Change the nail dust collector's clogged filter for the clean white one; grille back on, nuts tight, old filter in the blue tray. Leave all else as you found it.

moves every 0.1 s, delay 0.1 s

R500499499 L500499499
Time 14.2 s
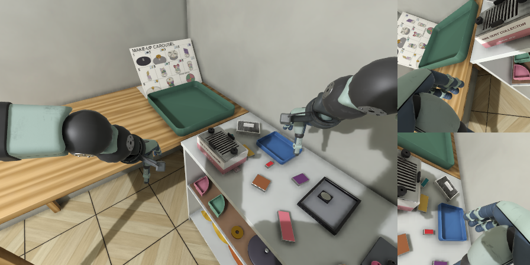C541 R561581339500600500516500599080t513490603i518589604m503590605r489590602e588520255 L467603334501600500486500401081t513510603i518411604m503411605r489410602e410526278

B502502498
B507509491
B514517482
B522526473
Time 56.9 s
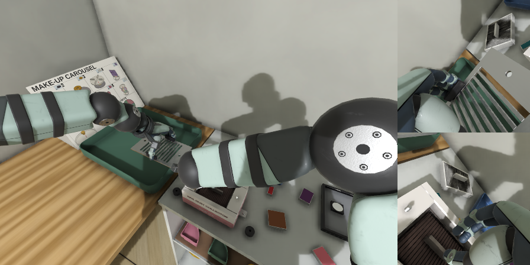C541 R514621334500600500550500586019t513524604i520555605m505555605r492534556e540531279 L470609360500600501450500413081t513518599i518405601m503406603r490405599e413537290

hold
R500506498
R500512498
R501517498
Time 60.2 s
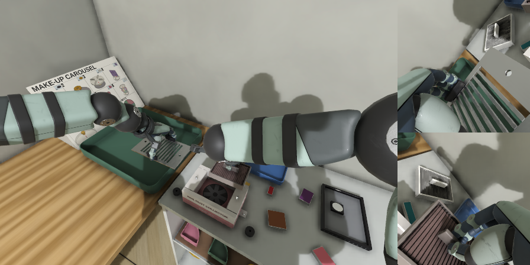C541 R528612344500600500551500586000t513533604i520545606m507546605r492535547e549528278 L470609360500600500450500413081t514519599i518406601m504406603r489406600e413537290

R554501534500501500500
R553501534 Lt497483505r500503501
R553501534
R551502532501500499500
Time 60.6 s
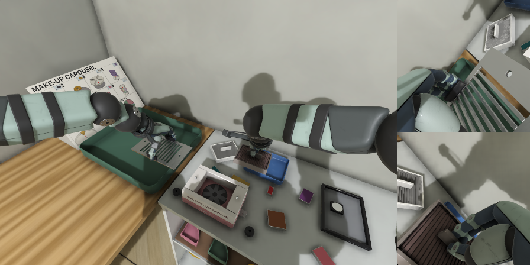C541 R550613358500600499552501585000t513533604i520545606m507546605r492536547e560532281 L470609360500600501450500413081t513519599i518406601m504406603r490406600e413537290

R545509527
R535516521501501500500
R522523513
R512526507
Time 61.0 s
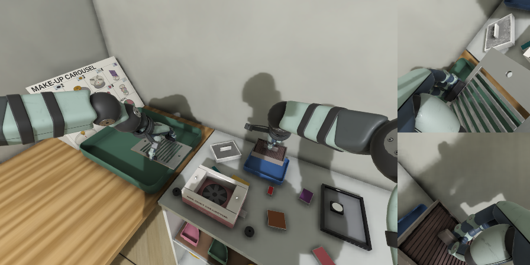C541 R567618369500600499553500585000t513533604i520545606m507546605r492536547e566539285 L470609360500600501450500413081t512519599i518406601m504406603r490406600e412537290

R505524502
R502519500
R500510499
R500503498
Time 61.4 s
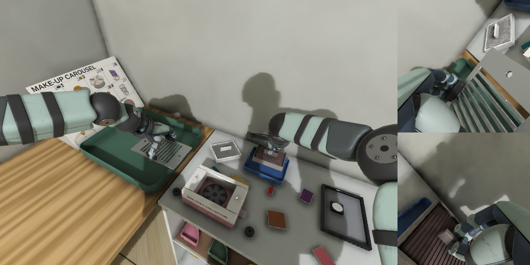C541 R569627370500600500553500585000t513533604i520545606m507546605r492536547e567546289 L470609360500600501450500413081t512519599i518406601m504406603r490406600e412537290

hold
hold
hold
R500502498501500499500
R501504497502500498500
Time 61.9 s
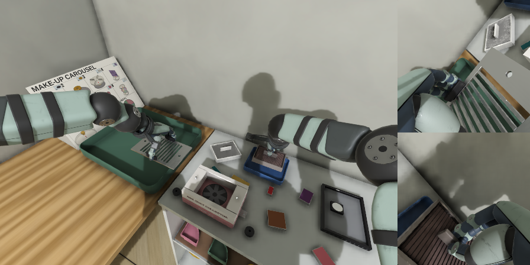C541 R569628370500600500553500585000t513533604i520545606m507546605r492536547e567546289 L470609360500600501450500413081t512519599i518406601m504406603r490406600e412537290

R501505495503500498500
R501504495503500499500
R500504496503500499500
R500504497502500499500
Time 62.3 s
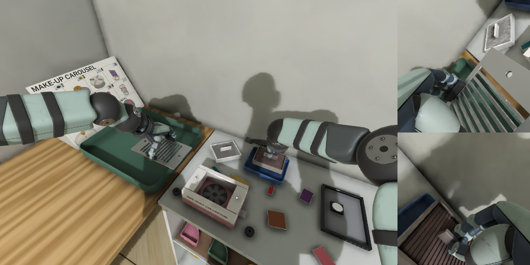C541 R569630369503600503553496585000t513533604i520545606m507546605r492536547e567546289 L470609360500600501450500413081t512519599i518406601m504406603r490406600e413537290

R500505497501500499500
R500505498501500499500
R500506498
R500506498
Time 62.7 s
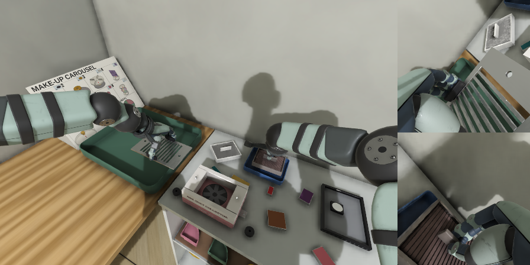C541 R569632369504600505553493585000t513533604i520545606m507546605r492536547e567547289 L470609360500600501450500413081t512519599i518406601m504406603r490406600e412537290

R501505499
R501505499e502510504
R500505499
R500505498t504521491i497489495m498489494
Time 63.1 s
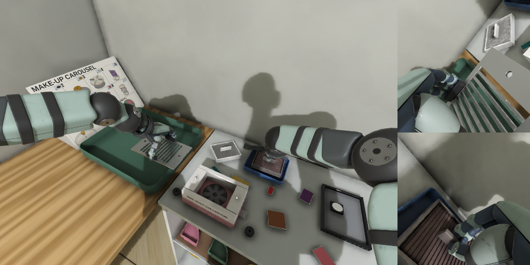C541 R569635369505600506553493585000t513533604i520545606m507546605r492536547e568549290 L470609360500600501450500413081t512519599i518406601m504406603r490406600e413537290

R501505498
R501505498
R501505499
R500503499
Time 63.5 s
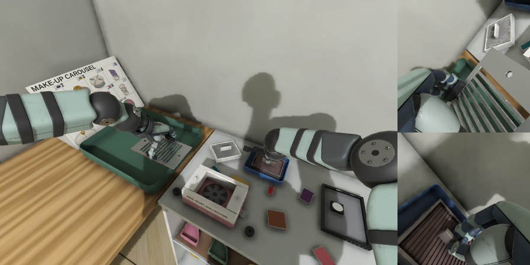C541 R569637369505600505553493585001t513533604i520546606m506546605r492536547e568550291 L470609360500600501450500413081t512519599i518406601m504406603r490406600e413537290

R500496499
hold
hold
hold
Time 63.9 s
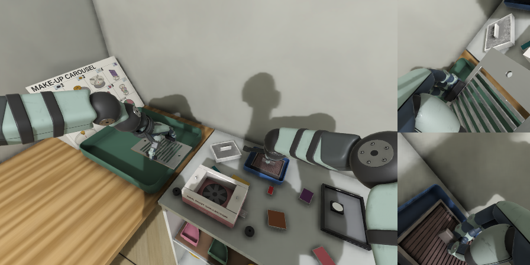C541 R569637369504600506553493585000t513533604i519546606m506546605r492536547e568550291 L470609360500600501450500413081t512519599i518406601m504406603r490406600e413537290

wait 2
Rt503520491
R501501499t502510496i499495498m499495497
Rt500499500i500501500m500500501
Rm500501500 Lt499483505m499507501r501504501
hold
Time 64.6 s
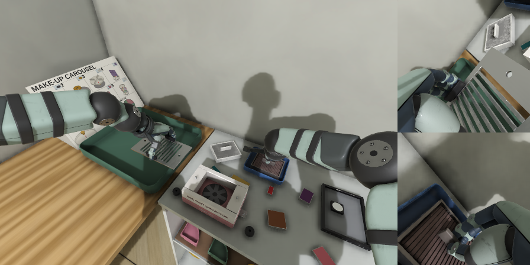C541 R569638369505600506553493585002t513532604i520547606m506546605r492536547e568551291 L470609360500600501450500413081t512519599i518406601m504406603r490406600e413537290

R500498498t500500499i500501500m500501499
R500497498t500499500m500502500
R500490499t500495500i499506500m500506500r500500501
R500481499t500492500i500508499m500507499r500499504
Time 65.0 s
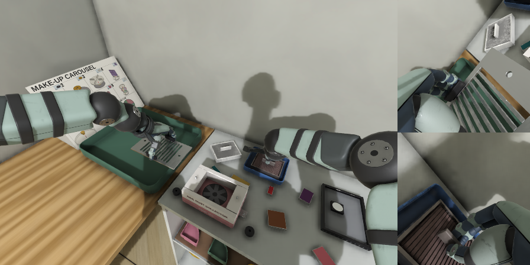C541 R569637369505600506553493585005t513530604i520548606m506548605r492536547e568550290 L470609360500600501450500413081t513519599i518406601m503406603r490406600e412537290

R496475501500497500500t500494500i500506499m499506499r500499505
R490476503500494500500m499503500r500499505
R479483509499487501500r500499505
R468491516498481501500
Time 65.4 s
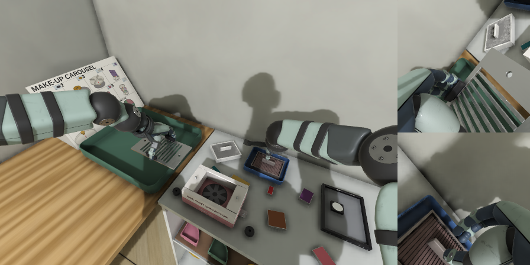C541 R567629370504600506549493587019t513524604i519555605m506555605r492535551e568546288 L470609360500600501450500413081t513519599i518406601m503406603r490406600e412537290

R457497521498475501500
R449499524498470501500r500500501
R447498525498468501500
R448499525498469501500
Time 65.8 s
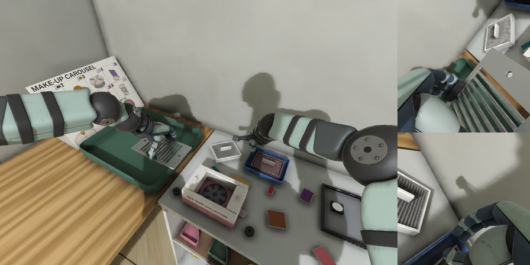C541 R550627378501600503518497598019t513523604i519555605m505555605r492534555e562548291 L470609360500600501450500413081t513519599i518406601m503406603r490406600e413537290

R457501521498474500500
R466504516499480500500
R479507508500488500500
R491510503500494501500
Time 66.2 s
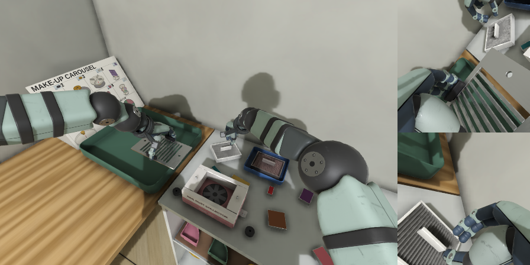C541 R532628388500600500480500598019t513523604i519555605m505555605r492534555e552561295 L470609360500600501450500413081t513519599i518406601m503406603r490406600e413537290

R498507500
hold
hold
R501499497
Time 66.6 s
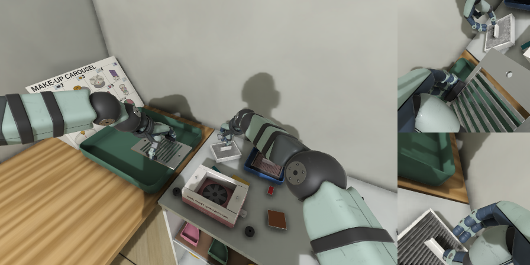C541 R529631389500600500475500597019t513523604i519555605m505555605r492534555e549566296 L470609360500600501450500413081t513519599i518406601m503406603r490406600e413537290

hold
hold
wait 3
R501499497
hold
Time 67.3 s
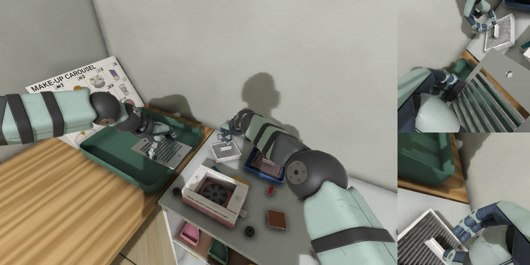C541 R529631389500600500475500597019t513523604i519555605m505555605r492534555e550566296 L470609360500600501450500413081t513519599i518406601m503406603r490406600e413537290

hold
hold
R502508496
R503516496500501500500
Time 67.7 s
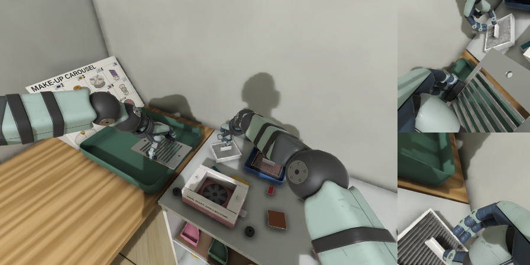C541 R529631389500600500475500597019t513523604i519555605m505555605r492534555e550566296 L470609360500600501450500413081t513519599i518406601m503406603r490406600e413537290

R503520496
R502516497501501500500t500501500i500499500m500498500
R502511496t500504500i500496500m500495500
hold
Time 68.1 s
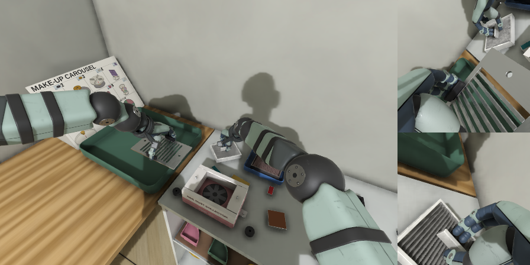C541 R530638388500600500476500597019t513523604i519555605m505555605r492534555e550569297 L470609360500600501450500413081t513519599i518406601m503406603r490406600e413537290

Rt499504500i500496500m500495500
Rt499504500i500496500m500495500
R500499498t500504500i500496500m500495500 Lt500484505i499513504m501507501r500504502
Rt500504500i500496500m500495500
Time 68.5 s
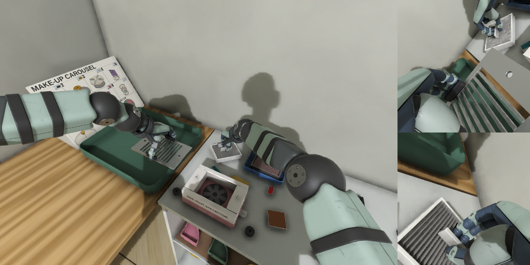C541 R530639388500600500476500597008t512529604i520550605m505548605r492534555e551569297 L470609360500600501450500413081t513519599i518406601m503406603r490406600e413537290

Rt500504500i500496500m500495500
Rt500499500i500496500m500500499 Lr500505502
Ri500495500m500500499
Rt500506498i500499499m499496498
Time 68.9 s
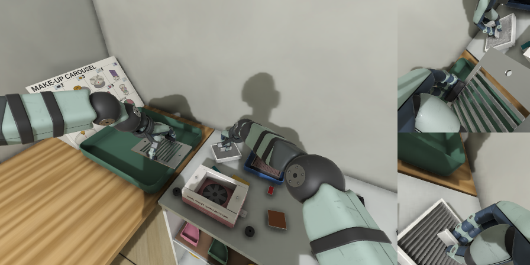C541 R530639388500600500476500597004t513529605i520546606m506546606r492534555e550569297 L470609360500600501450500413081t514519599i517406601m504406603r490406601e413537290

Rt501513496i499497498m499493498r500500498 Lt497484504r501506502
Rt502518494i499495497m499491497
Rt502517494r500500497
Rm500492496
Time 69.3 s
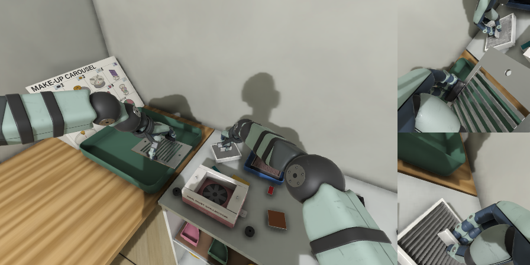C541 R530639388500600500476500597001t513531604i520545605m505544606r492534553e550569297 L470609360500600501450500413081t514518599i517405601m504406603r490406601e413537290

Ri498494497r500500498
R501497498500501500500r500500498
R501490498r500500498
R501479498500500500500 Lt496484504i500514504
R502465497i499494498r500500498
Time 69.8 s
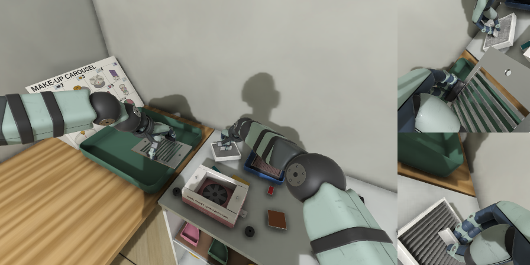C541 R530637388500600500477500597001t513531604i519546605m506544606r492534550e550568296 L470609360500600500450500413081t514518599i517405601m504406603r490406601e413537289

R501455497
R500452495500501500500
R499458492500503500500m498491495r500501499
R497469482500507500500
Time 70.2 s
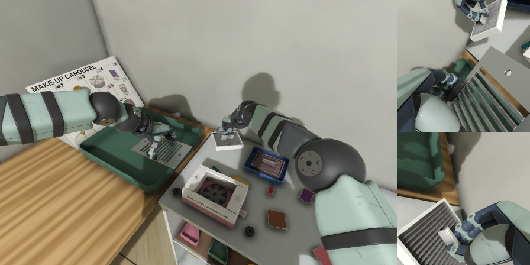C541 R530619387500600500477500597001t513531604i520546605m506544606r492534549e551558295 L470609360500600501450500413081t513518599i518405601m504406603r490406601e413537290

R494482471500511500500
R489493457499517500500t500515494r500501499e505465483
R486499446499521500500
R484502439500523500500
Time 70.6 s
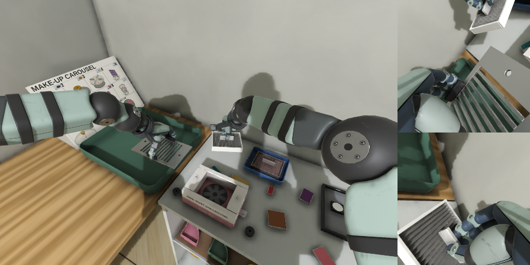C541 R526613374500600500497500600001t513531604i520546605m504544605r492535548e552542288 L470609360500600500450500413081t513518599i518405601m504406603r490406601e413537290

R484503438500524500500
R484503438499524500500
R485503441499523500500
R487503447499521500500 Lt495484504i501514504m500508501
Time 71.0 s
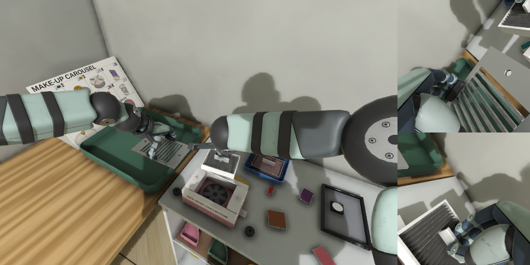C541 R519614349500600501530499596001t513531604i520546605m504544605r492536547e549531281 L470609360500600501450500413081t513518599i518405601m504406603r490406601e413537290

R489503458499517500500
R493506472499512500500
R497508484499506500500
R499506493499502500500 Lt498484504
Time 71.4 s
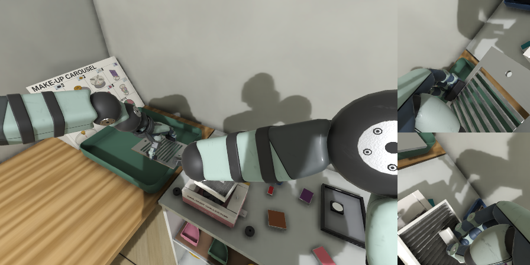C541 R515616335500600501549499587001t513531604i520546605m504544605r492536547e541528277 L470609360500600501450500413081t512518599i518406601m504406603r490406600e413537290

hold
R501500499
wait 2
Lt499485505i499514505m499508502r500506502
R500500499t499515494i498493497
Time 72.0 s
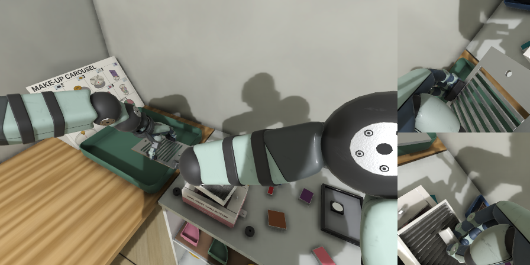C541 R514617334500600500550500587001t513531604i520546605m504544605r492536547e540528277 L470609360500600501450500413081t512518599i518406601m504406603r490406600e413537290

R500500500
hold
hold
hold
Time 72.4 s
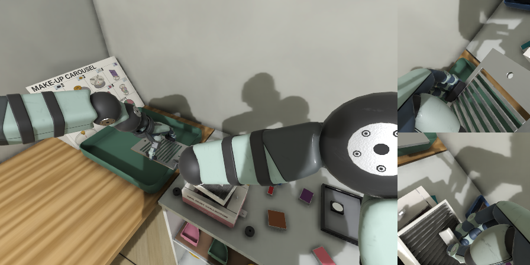C541 R514617334500600500550500587001t512531604i519546605m504544605r492536547e540528277 L470609360500600501450500413081t512520599i518406602m503407604r490407601e413537290

R501500498502499500500
R500500498505497499500
R500501499508495499500 Lt500483505m500506501r500504501
R500502499510494499500
R501503499510495499500
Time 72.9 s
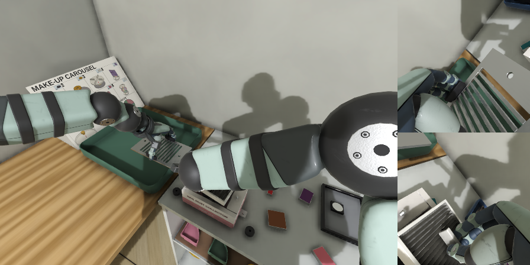C541 R514618334501600506547494588001t512531604i519546605m504544605r492536547e539528277 L470609360500600501450500413081t512520599i518406602m503407604r490407601e413537290

R501503499508495499500
R500504499505497499500
R500505498
R501506497501500500500t499515495m501490495
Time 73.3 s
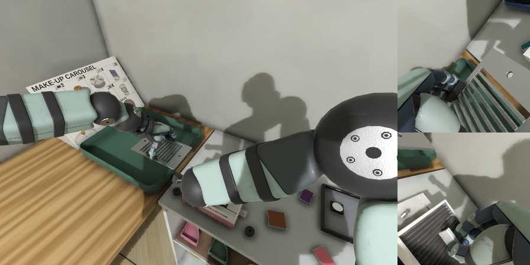C541 R514619335502598518540483590001t512531604i519546605m504544605r492536547e538528277 L470609360500600501450500413081t513519599i518406601m503407604r490407601e413537290

R502504496
R502502495 Lt498483505i500514504
R502501495499500500500i500495498m497493496
R502501496498500500500
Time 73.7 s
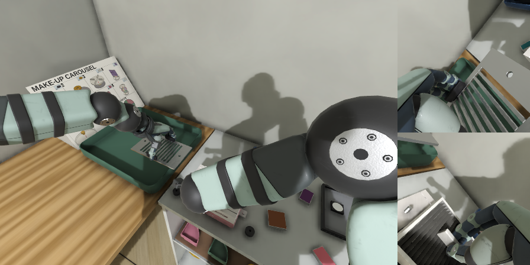C541 R514621334502598518540482590001t512531605i519545604m508544605r492536547e537529277 L470609360500600501450500413081t513519599i518406601m503407604r490407601e413537290

R501501497497500500500
R501501499496500499500t499515494m499491494
R501501500495500499500
R501501500495500499500
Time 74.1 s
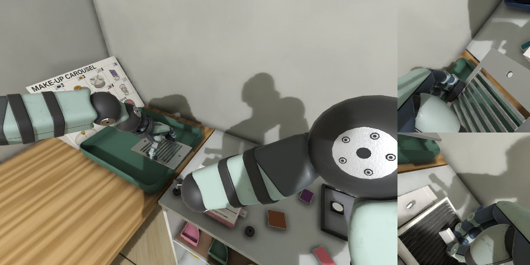C541 R514622333502599514540486590001t512531605i520546605m505544605r492536547e538529277 L470609360500600501450500413081t513519599i518406601m503407604r490407601e413537290

R501501500496500500500 Lt497482505r501503501
R500501501496500500500
R501501501495499499500
R500501501495499499500
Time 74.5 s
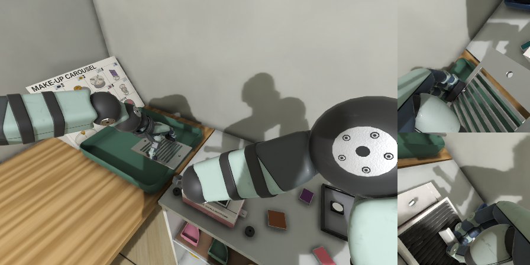C541 R514623334503600508540492591001t512531605i520546605m506544605r492536547e539530278 L470609360500600501450500413081t513519599i518406601m503407604r490406601e413537290

R500503500
R500505500498500500500
R501506500
R501508500
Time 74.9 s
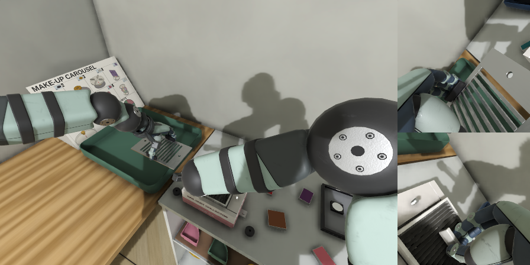C541 R514624334504600503540496592001t512531605i520545605m506543604r492536547e539531279 L470609360500600501450501413081t512519599i518406601m503407604r490406601e413537290

R500509500
R500510499
R501510499
R501510499t500516494m499493497
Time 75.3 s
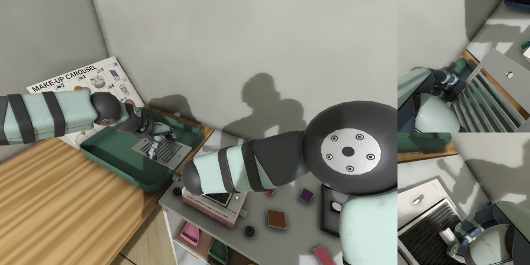C540 R514626335504600502540496592001t512531604i520545605m506543604r492536547e538532281 L470609360500600501450501413081t512519599i518406601m503407604r490406601e413537291

R500510499
R500510499
R500510499e500509507
R500510499e501510507
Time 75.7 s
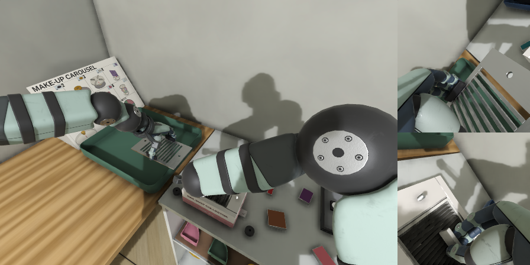C540 R514628335504600502540496592001t512530604i520545604m506543604r492536547e538534282 L470609360500600501450500413081t512519599i518406601m503407604r490406601e413537291

R500510499e501510507
R500510499e500509506 Lt499482505r500504501
R500510499e500509506
R500510499e500510506
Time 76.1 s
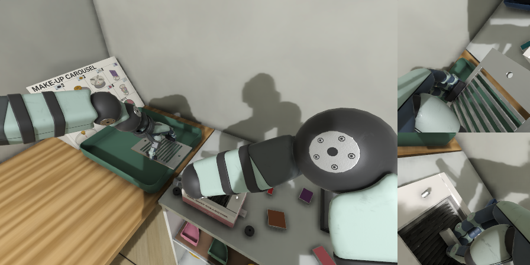C540 R514630335504600502540496592001t512530604i520545604m506543604r492536547e538536284 L470609360500600501450500413081t512519599i518406601m503407604r490406600e413537291

R500511498e500510506
R500511498e499509506
Rt502516494i498493497
R501500500500500500500
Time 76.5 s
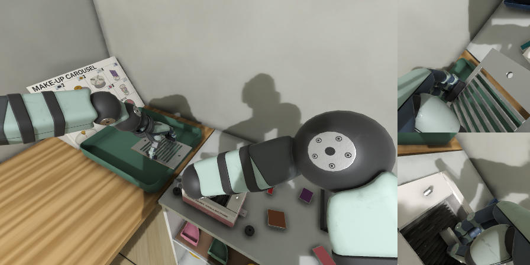C540 R514631336504600503540496592001t512531604i520546605m506544605r492536547e539538285 L470609360500600501450501413081t512519599i518406601m503407604r490406600e413537291

hold
hold
Ri499495498m499494497
hold
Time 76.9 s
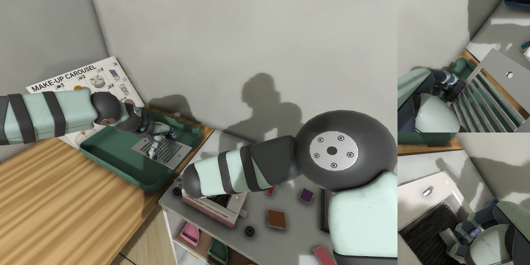C541 R514631335504600502540497592001t513531604i519545604m506543605r492536547e539538284 L470609360500600500450500413081t512519599i518406601m503407604r490406600e413537290

Lt500482505r500503501
Rt501509497i499497499m500496498
R500498499t500501500i500499500m500499500
R500497499t500499500i500501500m500501500
hold
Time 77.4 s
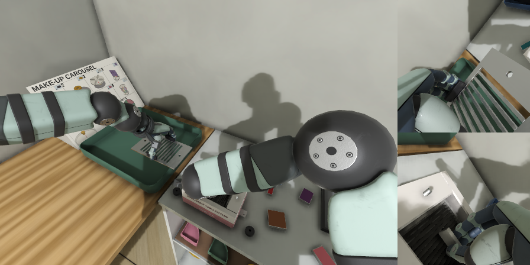C541 R514631335504600502540496592002t513530605i519546605m506544605r492536547e539537284 L470609360500600501450500413081t513519599i518405601m503406604r490406600e413537290

R501494499t500500499i500501499m500501499
R501486499500500501500t500499500i500501500m500501500
R502476498499500502500t500496500i500504500m500504500
R504469497499500503500t500493500i500507501m500509500r500499504
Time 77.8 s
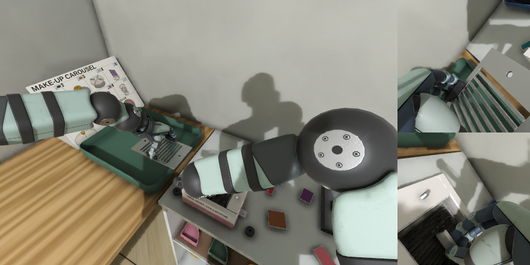C541 R514630335504600502540496592005t512528604i520547604m505545605r492536547e540536283 L470609360500600501450500413081t513519599i518405601m503406604r490406600e413537290

R510470493499499503500t500498500i500504501m500506500r500498505 L504499497
R518479486499498502500t500497500i500506501m500507501r500498505 L511500493t498482505i499514504
R528489478499497501500t500495500i500507500m500507500r500499504 L521501487
R538496470500496500500t500491500i500510500m500510500r500500503 L532502481
